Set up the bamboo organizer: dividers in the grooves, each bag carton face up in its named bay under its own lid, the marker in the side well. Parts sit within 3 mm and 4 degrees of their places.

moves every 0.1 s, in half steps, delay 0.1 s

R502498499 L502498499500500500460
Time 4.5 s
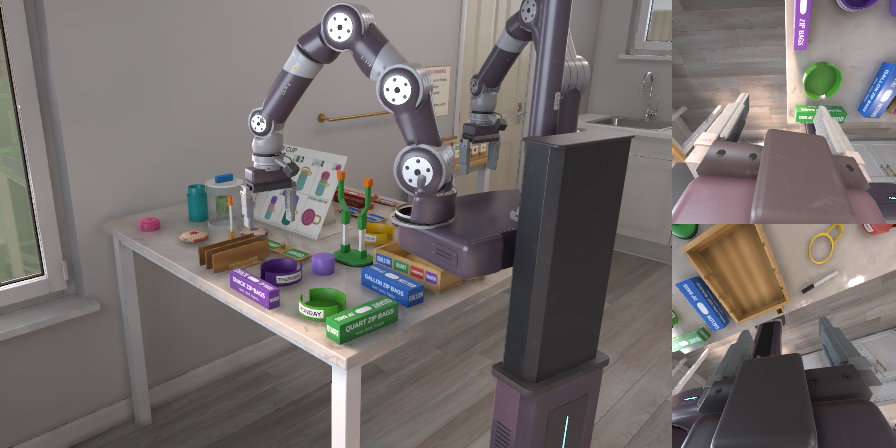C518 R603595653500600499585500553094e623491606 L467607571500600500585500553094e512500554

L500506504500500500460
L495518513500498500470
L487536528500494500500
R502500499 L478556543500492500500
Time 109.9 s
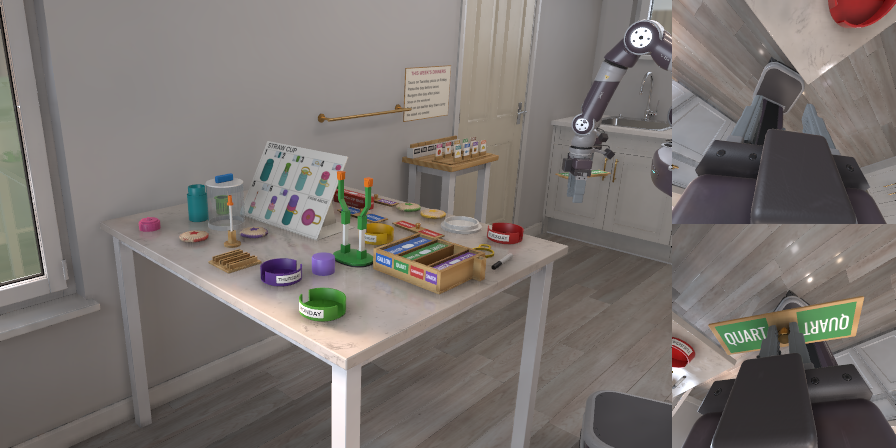C518 R733626790499600499592501538017e758508766 L688625693500600501509499600058e715505675

B500451511
B499457510
B499464508
B500472507
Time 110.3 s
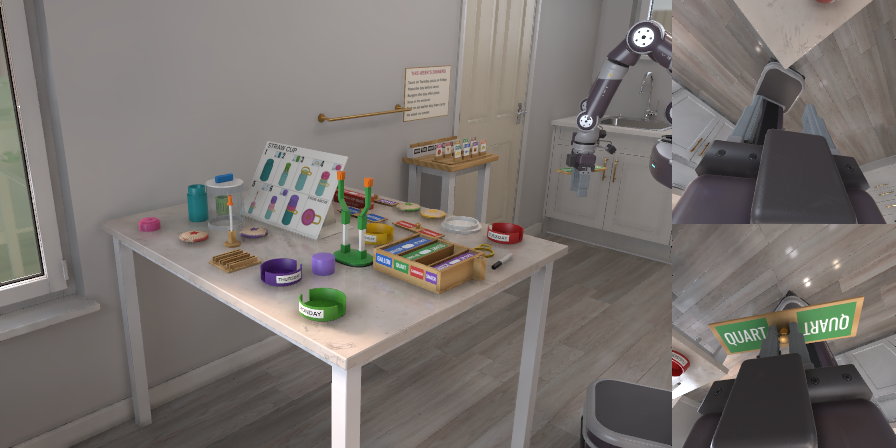C518 R739627808499600499591501541017e764508785 L697625709499600501506499600058e724505692

B500480505
B499488503
B500495501
B505493500
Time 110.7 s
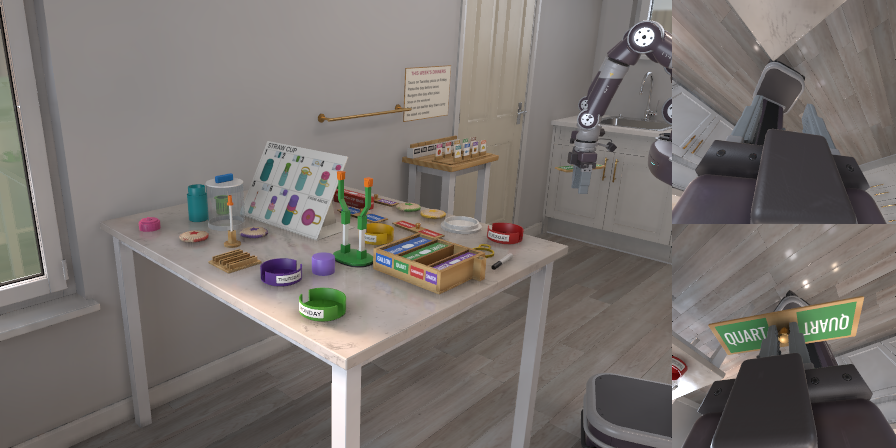C518 R741627816499600499590501543017e767508793 L701625716500600501504499600058e728505700

B513484499
B521473499
B527463499
B532455499
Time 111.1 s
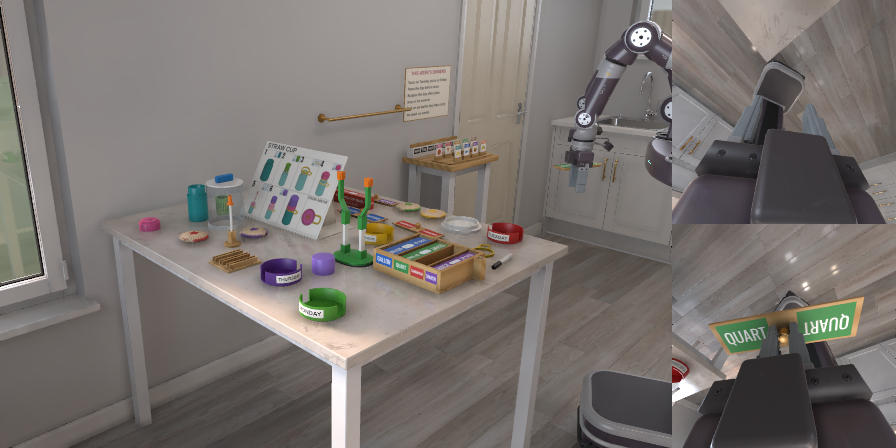C518 R739625821499600500590500543017e765508801 L699625722499600502505498600058e725505708

B535451499
B536450500
B537450500
B535453499
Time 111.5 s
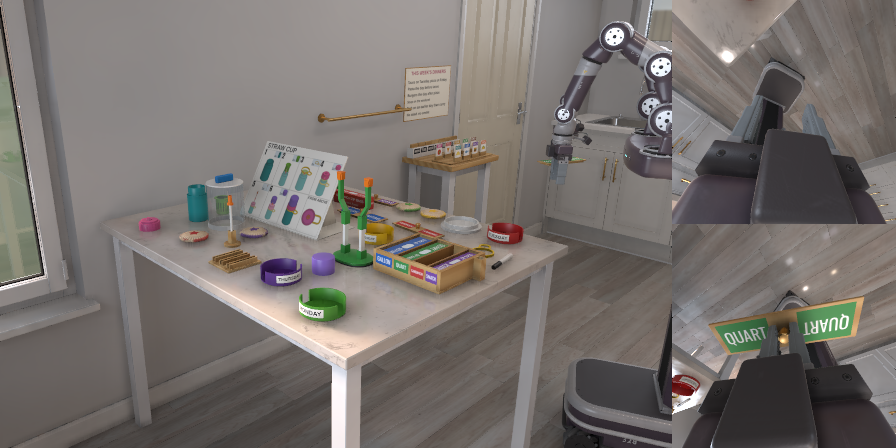C518 R732627849500600499591501543017e758508826 L692625749500600501505499600058e719505732

B531458499
B524467500
B518475500
B511485499
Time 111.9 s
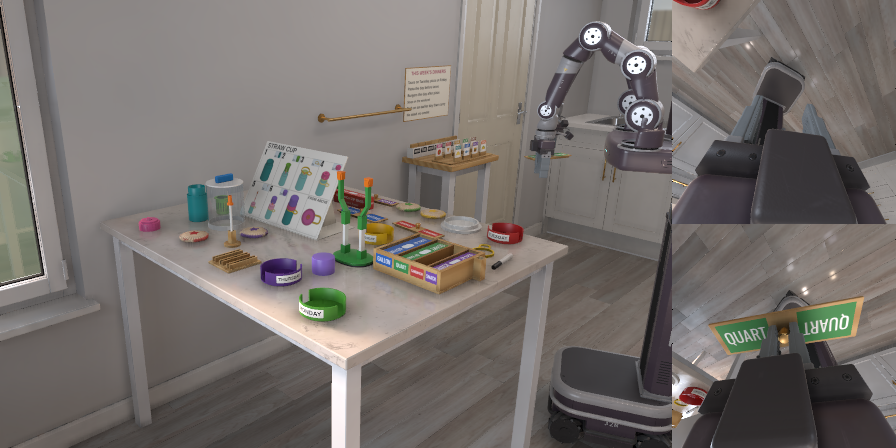C518 R726627871500600499591501542017e753508847 L686625772500600500505500600058e713505754

B505495500
B507499502
B516498505
B526496508
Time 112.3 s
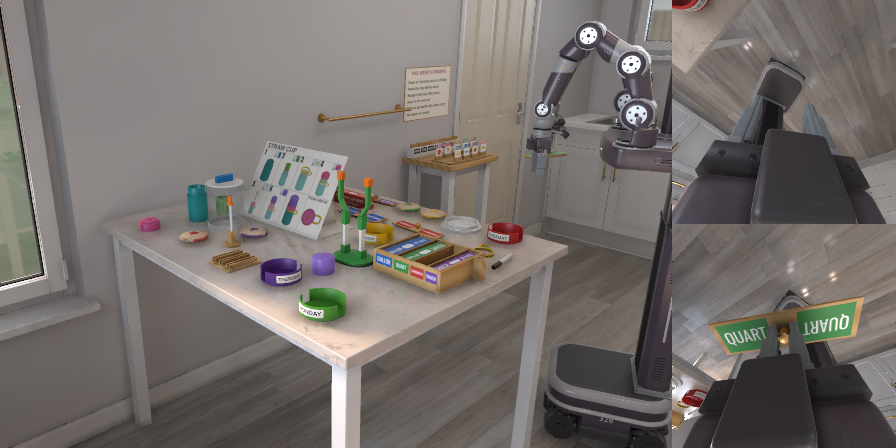C518 R724626874499600500590501543017e748508853 L684624775499600501504499600058e709505760

B536494511
B544493514
B551492516
B556492518
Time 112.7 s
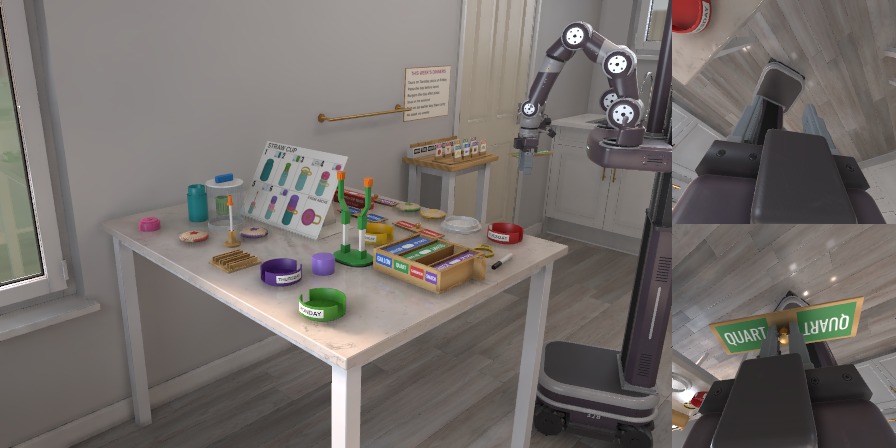C518 R705626882499600499589501546017e729508861 L669625781499600501501499600058e693505766

B559491518
B563491519
B563490520
B563490520
